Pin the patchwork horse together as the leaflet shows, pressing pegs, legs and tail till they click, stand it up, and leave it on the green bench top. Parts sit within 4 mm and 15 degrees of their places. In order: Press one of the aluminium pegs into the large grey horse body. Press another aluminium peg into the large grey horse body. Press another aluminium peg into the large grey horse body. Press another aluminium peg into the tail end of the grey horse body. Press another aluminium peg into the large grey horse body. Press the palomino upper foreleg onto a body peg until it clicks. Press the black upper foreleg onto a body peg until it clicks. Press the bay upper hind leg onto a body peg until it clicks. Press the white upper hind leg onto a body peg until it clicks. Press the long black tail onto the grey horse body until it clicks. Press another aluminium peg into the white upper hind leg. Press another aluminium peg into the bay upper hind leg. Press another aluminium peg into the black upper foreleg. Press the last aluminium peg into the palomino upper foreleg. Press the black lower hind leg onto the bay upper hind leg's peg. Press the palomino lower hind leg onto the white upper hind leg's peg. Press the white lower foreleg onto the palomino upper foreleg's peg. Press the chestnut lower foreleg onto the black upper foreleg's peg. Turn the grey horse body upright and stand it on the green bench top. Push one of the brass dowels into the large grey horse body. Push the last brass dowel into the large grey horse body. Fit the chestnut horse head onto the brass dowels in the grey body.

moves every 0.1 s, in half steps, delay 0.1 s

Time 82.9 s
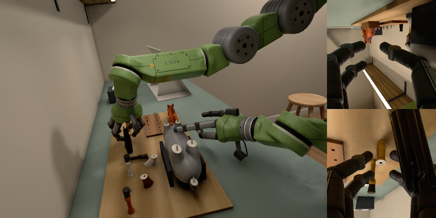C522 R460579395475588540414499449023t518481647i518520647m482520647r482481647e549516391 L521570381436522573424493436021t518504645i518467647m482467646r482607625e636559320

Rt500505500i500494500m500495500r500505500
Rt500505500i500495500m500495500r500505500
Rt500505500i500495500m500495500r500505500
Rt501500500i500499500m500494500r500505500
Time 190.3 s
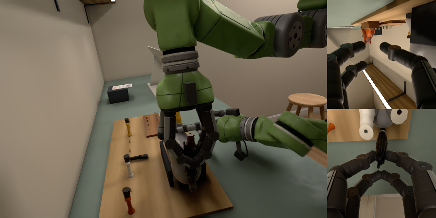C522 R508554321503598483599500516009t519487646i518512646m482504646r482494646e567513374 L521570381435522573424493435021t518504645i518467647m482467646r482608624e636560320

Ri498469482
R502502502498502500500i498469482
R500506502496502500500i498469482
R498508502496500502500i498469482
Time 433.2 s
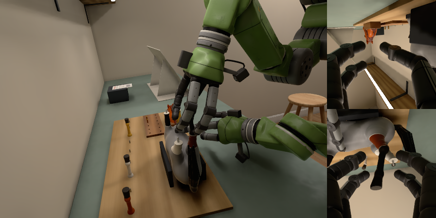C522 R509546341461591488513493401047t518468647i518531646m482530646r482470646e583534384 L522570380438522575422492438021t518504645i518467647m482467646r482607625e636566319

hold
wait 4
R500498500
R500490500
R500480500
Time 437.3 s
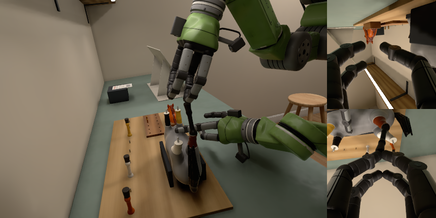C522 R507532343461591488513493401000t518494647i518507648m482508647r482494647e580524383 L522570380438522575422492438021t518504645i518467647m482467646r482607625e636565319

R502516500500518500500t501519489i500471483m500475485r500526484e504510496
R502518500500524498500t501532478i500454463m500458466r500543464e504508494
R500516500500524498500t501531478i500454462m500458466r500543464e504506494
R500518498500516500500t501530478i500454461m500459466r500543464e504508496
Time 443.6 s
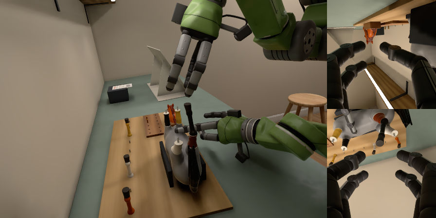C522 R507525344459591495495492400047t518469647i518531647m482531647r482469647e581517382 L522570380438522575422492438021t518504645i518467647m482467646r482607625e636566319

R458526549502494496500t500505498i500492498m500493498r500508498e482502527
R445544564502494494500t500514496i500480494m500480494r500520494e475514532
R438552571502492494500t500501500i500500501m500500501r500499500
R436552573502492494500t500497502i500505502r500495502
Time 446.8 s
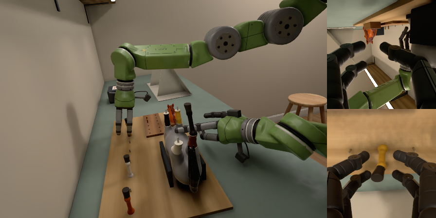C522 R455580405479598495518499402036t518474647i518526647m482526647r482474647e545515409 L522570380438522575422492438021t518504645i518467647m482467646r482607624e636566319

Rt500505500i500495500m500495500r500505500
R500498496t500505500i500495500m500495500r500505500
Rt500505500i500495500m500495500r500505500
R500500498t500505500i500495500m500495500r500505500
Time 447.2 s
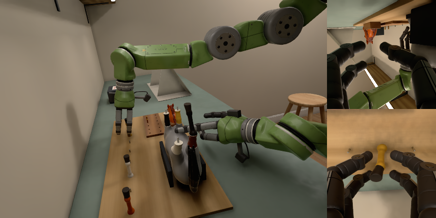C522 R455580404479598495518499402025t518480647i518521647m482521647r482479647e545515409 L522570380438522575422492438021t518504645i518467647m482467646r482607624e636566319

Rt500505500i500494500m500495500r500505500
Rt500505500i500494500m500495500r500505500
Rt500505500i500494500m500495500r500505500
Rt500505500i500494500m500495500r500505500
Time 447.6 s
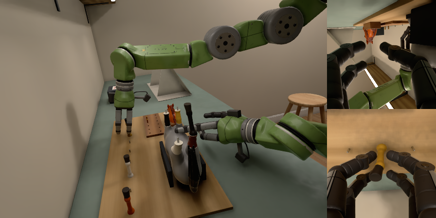C522 R455580404479598495518499402012t518486647i518515647m482515647r482485647e545515409 L522570380438522575422492438021t518504645i518467647m482467646r482607624e636566319

Rt500501500i500494500m500495500r500505500
Ri500499499m500495500r500505500
Rt500500499m500495500r500505500 Lr500499501
Ri500500499m500495500r500505500
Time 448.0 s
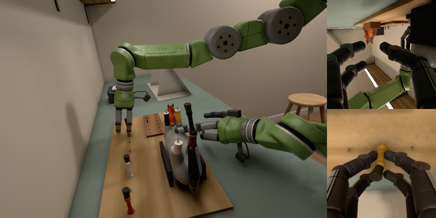C522 R455580404479598495518499402008t518487647i518511648m482509647r482490647e545515409 L522570380438522575422492438021t518504645i518467647m482467646r482607624e636566319

Rt500506498i500491498m500495498r500505498
Rt500511495i500483493m500488493r500513493
R500496498t500517493i500475488m500480488r500520488
R500490498t500517492i500475487m500480488r500520488
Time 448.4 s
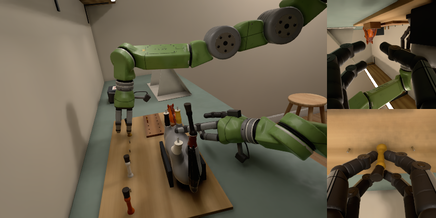C522 R455580404479598495518499402006t518488647i518510647m482506646r482494646e545515409 L522570380438522575422492438021t518504645i518467647m482467646r482607624e636566319

R502474498
R504462494
R516458475
R530458452
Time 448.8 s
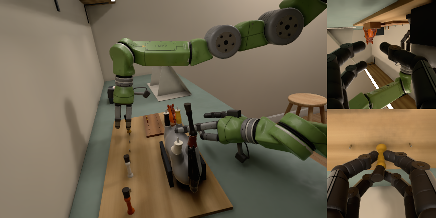C522 R455575404479598495518499402004t518489646i518510647m482505645r482495645e545514409 L522570380438522575422492438021t518504645i518467647m482467646r482607624e636566319

R542458431500498500500
R549456418
R551456414500496498500
R551456414
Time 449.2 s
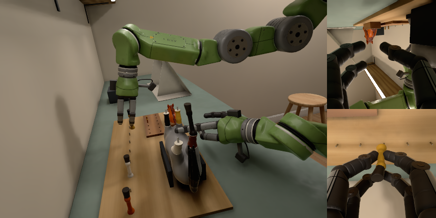C522 R463566391478598495519499402004t518489646i518510647m482505645r482495645e552518403 L522570380438522575422492438021t518504645i518467647m482467646r482607624e636566319

R551458414500498498500
R553458412500498498500
R551456414e525484460 Le502502498
R551458414500498498500e521480462
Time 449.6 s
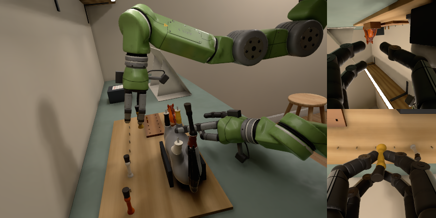C522 R474556373479598495521500402004t518489646i518510647m482505645r482495645e558519394 L522570380438522575422492438021t518504645i518467647m482467646r482607624e636566319

R551458414500496498500e523480460 Le502500498
R551458414
R551456416500498498500
R551456416500498498500
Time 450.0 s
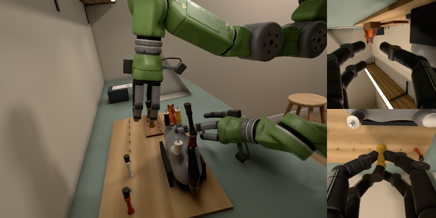C522 R485547354479598495523500403004t518489646i518510647m482505645r482495645e563515386 L522570380438522575422492438021t518504645i518467647m482467646r482607624e636566319

R551458416
R549462420500496500500
R537480441
R523500466
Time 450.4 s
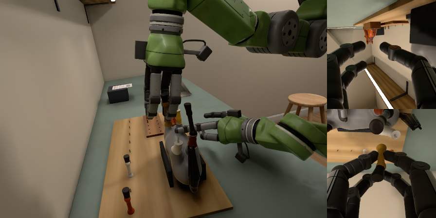C522 R496538336479598495524500403004t518489646i518510647m482505645r482495645e567510377 L522570380438522575422492438021t518504645i518467647m482467646r482607624e636566319

R509514485
R500520496
R500516500
R500510502
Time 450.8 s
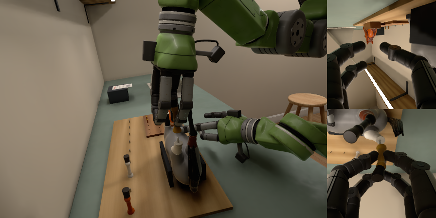C522 R499540332480598495525500403004t518489646i518510647m482505645r482495645e569511375 L522570380438522575422492438021t518504645i518467647m482467646r482607625e636566319

hold
R500502500
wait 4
R498500502
hold
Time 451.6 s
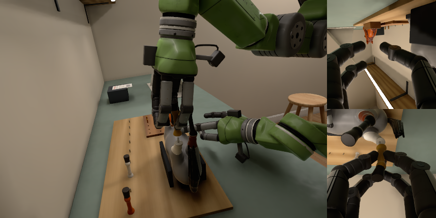C522 R499541332480598495525500403004t518489646i518510647m482505645r482495645e569512375 L522570380438522575422492438021t518504645i518467647m482467646r482607625e636566319

R500502502
hold
hold
hold
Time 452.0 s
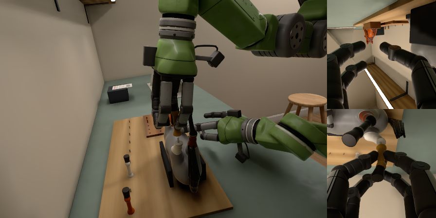C522 R499541332480598495525500403004t518489646i518510647m482505645r482495645e569513375 L522570380438522575422492438021t518504645i518467647m482467646r482607625e636566319

R500500502496500500500
R502502504494498500500
R502502504494498500500
R500502502
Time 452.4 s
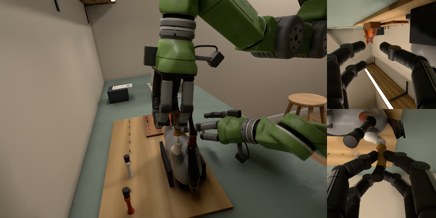C522 R499541332480598492526497403004t518489646i518510647m482505645r482495645e569514376 L522570380438522575422492438021t518504645i518467647m482467646r482607625e636566319

hold
hold
R500504500
R500506500
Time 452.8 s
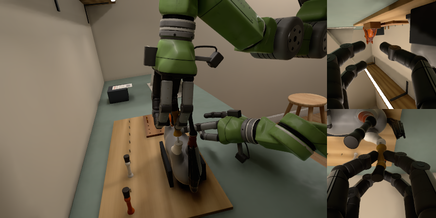C522 R499542332480598491526496403004t518489646i518510647m482505645r482495645e569514377 L522570380438522575422492438021t518504645i518467647m482467646r482607625e636566319

R500508500
R500506500
R500506500
R500506500
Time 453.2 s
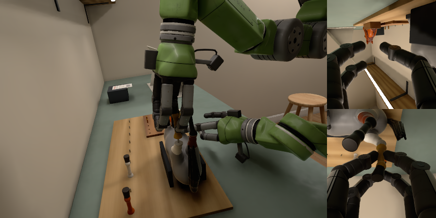C522 R499543332480598491526496403004t518489646i518510647m482505645r482495645e569515377 L522570380438522575422492438021t518504645i518467647m482467646r482607625e636566319

R500508500
R500508500
hold
hold
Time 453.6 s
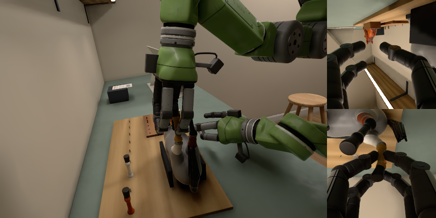C522 R499545332480598491526496404004t518489646i518510647m482505645r482495645e569516377 L522570380438522575422492438021t518504645i518467647m482467646r482607625e636566319

hold
R500502500
R500506500
R500506500
R500506500
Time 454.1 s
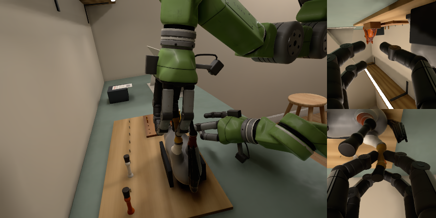C522 R499545332480598491526496404004t518489646i518510647m482505645r482495645e570517377 L522570380438522575422492438021t518504645i518467647m482467646r482607625e636566319

hold
hold
hold
Rt500508497i500487494m500490495r500510495
Rt500501500i500499500m500499500r500501500
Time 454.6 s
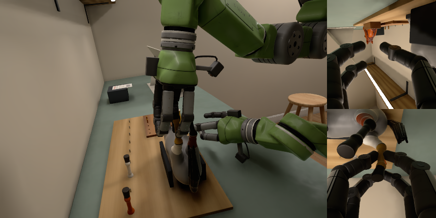C522 R499546332480598491526496404004t518489646i518510647m482505645r482495645e570517377 L522570380438522575422492438021t518504645i518467647m482467646r482607625e636566319

Rt500499500i500501500m500501500r500499500
Rt500499500i500502500m500501500r500499500
Rt500498499i500502499m500502499r500498499
Rt500497499i500502499m500502499r500498499
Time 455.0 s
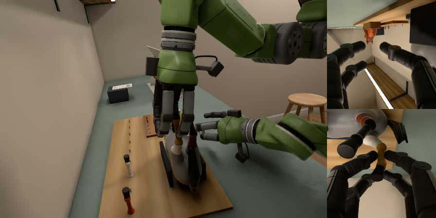C522 R499546332480598491526496403009t518487647i518512647m482507646r482493646e570517377 L522570380438522575422492438021t518504645i518467647m482467646r482607625e636566319

Rt500491499i500508499m500511500r500489500
Rt500487500i500513500m500516501r500483501
Rm500516501r500484501
Rt500495500
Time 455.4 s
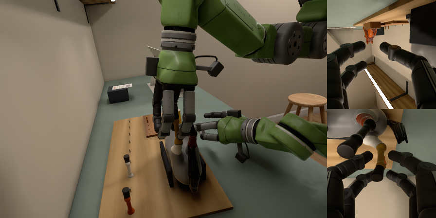C522 R499546332480598491526496403032t518475646i518523647m482521646r482479646e570517377 L522570380438522575422492438021t518504645i518467647m482467646r482607625e636566319

Rt500499500
hold
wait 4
R500496500
R500488500
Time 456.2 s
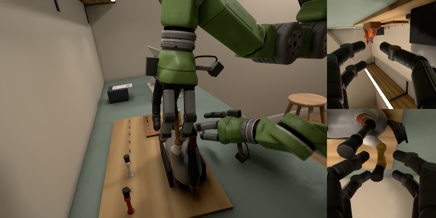C522 R499546332480598491526496403036t518474646i518526647m482526646r482474646e570517377 L522570380438522575422492438021t518504645i518467647m482467646r482607625e636566319

R500474500
R500458502
R500448500
R500446500
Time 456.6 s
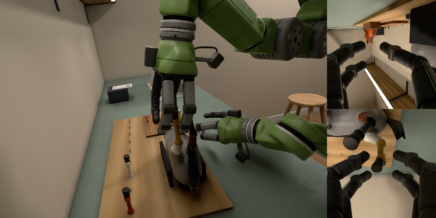C522 R499540332480598491526496404036t518474646i518526647m482526646r482474646e569514376 L522570380438522575422492438021t518504645i518467647m482467646r482607625e636566319

R498458502
R495478508
R497492508
hold
